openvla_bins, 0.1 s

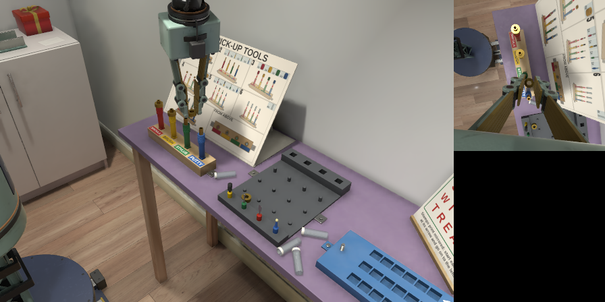R -94 -119 956, -5 72 69, 92 -24 32, 23. Camera 637, 1 -80 -59

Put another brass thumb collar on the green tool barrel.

125 130 130 129 126 127 1
